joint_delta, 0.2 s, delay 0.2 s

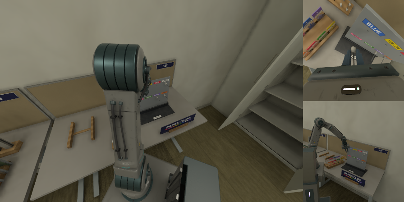R joints 78 11 5 119 15 28 -77, 230 -455 289, 24 -32 -91, -17 -94 29, 14. Torso joints 611. Base. Head -69 43. Camera -47 72 788, 26 -69 -68, -94 -35 0

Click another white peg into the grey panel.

R640542510454710531364494 B500500500 E501500
